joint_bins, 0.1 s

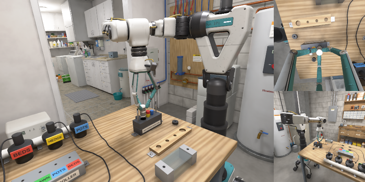R joints 96 47 -99 110 -89 84 -77, 449 -137 114, 0 0 -100, 75 -66 0, 20, tips 0 -16 199, 14 8 199, -14 8 199. Torso joints 395. Base. Camera 858 274 365, -65 -70 -30, -71 70 -7

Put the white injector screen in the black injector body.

127 128 128 128 127 127 128 7 128 128 128 128 128 128 128 128 128 128 128 128 128
